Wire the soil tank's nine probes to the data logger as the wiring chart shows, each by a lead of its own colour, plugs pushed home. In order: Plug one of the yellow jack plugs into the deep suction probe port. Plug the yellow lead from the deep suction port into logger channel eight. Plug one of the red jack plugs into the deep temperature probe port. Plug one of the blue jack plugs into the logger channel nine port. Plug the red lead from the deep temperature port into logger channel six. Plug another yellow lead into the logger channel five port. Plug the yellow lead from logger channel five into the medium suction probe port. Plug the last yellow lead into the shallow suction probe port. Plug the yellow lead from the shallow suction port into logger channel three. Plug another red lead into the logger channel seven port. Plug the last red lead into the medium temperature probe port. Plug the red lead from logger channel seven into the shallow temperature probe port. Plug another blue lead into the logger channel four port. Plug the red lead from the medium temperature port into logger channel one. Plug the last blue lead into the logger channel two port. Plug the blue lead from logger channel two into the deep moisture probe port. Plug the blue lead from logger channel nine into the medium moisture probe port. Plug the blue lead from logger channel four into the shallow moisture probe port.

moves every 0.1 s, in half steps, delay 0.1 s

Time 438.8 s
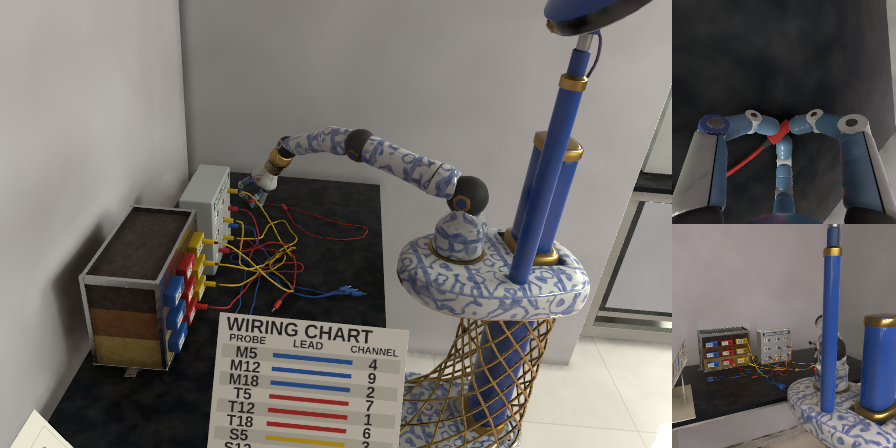C530 R444748700448586502462475589015t500485631i514507632m487508632e530664644

Rt500496501i503502500m497502500
Rt500495501m498501500
hold
Rt500496501
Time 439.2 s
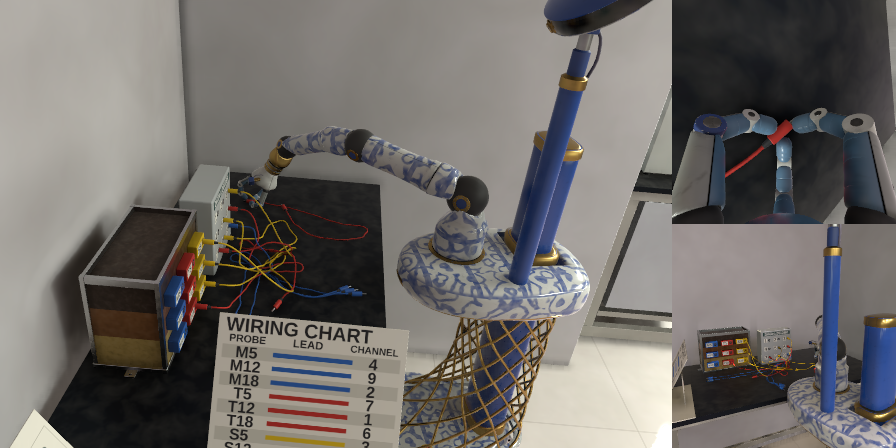C530 R444748700448586502462475589021t500482631i517510632m484510632e530664644

R502502500t500496501
R506502500500504502500
R508502498500508502500t500497502
R508504498
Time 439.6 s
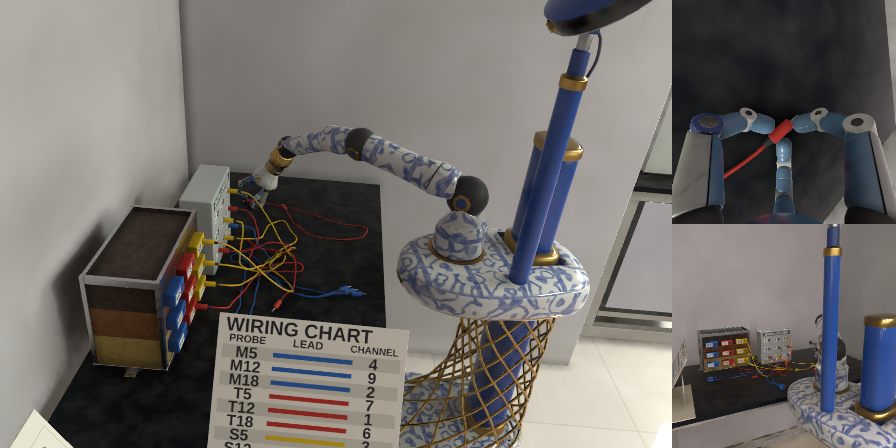C530 R444747700448585503464475590023t500480631i517510632m484510632e530663644

Rt500500503i498499501m501499501
R500506500t500504502i496498501m503498501
R500508500t500505501i496498500m504498501
R500510500t500505500i495497499m504497500
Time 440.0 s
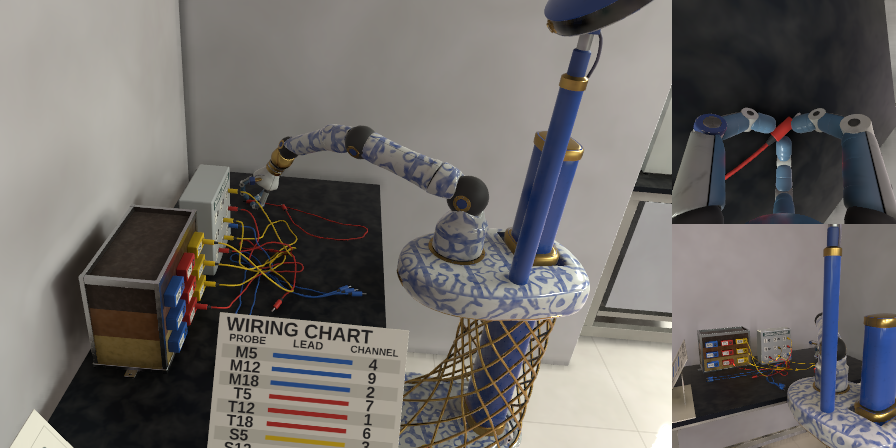C530 R445747700448585504465475590018t500482633i515508633m485509633e530661643

R500512500t500499500i499499499m501499499
Rt500500499i496498498m503498498
Rt500501499i494497497m504498497
Rt500501499
